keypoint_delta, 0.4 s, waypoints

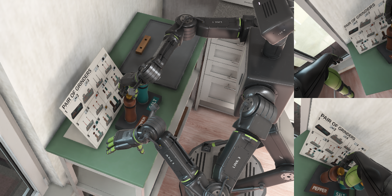R -79 1086 878, 0 100 2, -83 -1 56, 29, tips 15 24 124, 24 68 125, 7 69 125, -11 43 56, -22 42 51. L -77 1060 600, 0 100 0, 97 0 -23, 96, tips 15 12 123, 21 -106 124, 4 -106 125, -13 -107 122, -28 -104 102. Base. Camera 2085, 0 78 62, 100 0 0

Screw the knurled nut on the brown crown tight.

R501500502510500537486501463t500499500i500501500m500501500r500498507l501498507 L500501500500499501500499501 B500501500
